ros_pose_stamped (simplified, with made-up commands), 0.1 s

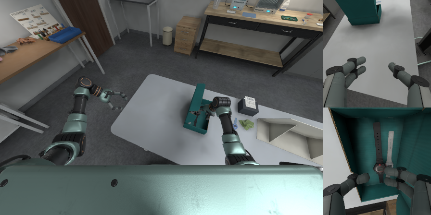R 529 -315 104, 27 7 -96, 35 92 16, 28, tips 0 -23 130, 12 22 131, -12 22 131. L 538 260 223, -1 -69 -73, -94 26 -23, 49, tips 0 34 146, 12 -33 147, -12 -32 147. Base. Head 0 57. Camera 123 0 820, 54 0 -84, 0 -100 0
right_pose: {position: {x: 0.5291, y: -0.3150, z: 0.1037}, orientation: {x: 0.187, y: 0.973, z: 0.059, w: 0.126}}
right_gripper: {position: 0.0280}
right_thumb: {thumb_x: 0.0000, thumb_y: -0.0232, thumb_z: 0.1299}
right_index: {index_x: 0.0115, index_y: 0.0221, index_z: 0.1307}
right_middle: {middle_x: -0.0115, middle_y: 0.0217, middle_z: 0.1312}
left_pose: {position: {x: 0.5379, y: 0.2596, z: 0.2230}, orientation: {x: 0.527, y: -0.766, z: 0.300, w: 0.215}}
left_gripper: {position: 0.0494}
left_thumb: {thumb_x: 0.0000, thumb_y: 0.0340, thumb_z: 0.1458}
left_index: {index_x: 0.0115, index_y: -0.0325, index_z: 0.1466}
left_middle: {middle_x: -0.0115, middle_y: -0.0325, middle_z: 0.1470}
base: {forward: 0.0000, left: 0.0000, turn_left: 0.000}
head: {pan: -0.001, tilt: 1.001}

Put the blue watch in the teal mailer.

right_pose: {position: {x: 0.5212, y: -0.3522, z: 0.1379}, orientation: {x: 0.191, y: 0.971, z: 0.034, w: 0.139}}
right_gripper: {position: 0.0319}
right_thumb: {thumb_x: 0.0000, thumb_y: -0.0252, thumb_z: 0.1299}
right_index: {index_x: 0.0115, index_y: 0.0241, index_z: 0.1307}
right_middle: {middle_x: -0.0115, middle_y: 0.0237, middle_z: 0.1312}
left_pose: {position: {x: 0.5380, y: 0.2593, z: 0.2229}, orientation: {x: 0.527, y: -0.766, z: 0.300, w: 0.214}}
left_gripper: {position: 0.0501}
left_thumb: {thumb_x: 0.0000, thumb_y: 0.0343, thumb_z: 0.1461}
left_index: {index_x: 0.0115, index_y: -0.0326, index_z: 0.1466}
left_middle: {middle_x: -0.0115, middle_y: -0.0328, middle_z: 0.1470}
base: {forward: -0.0001, left: 0.0002, turn_left: 0.000}
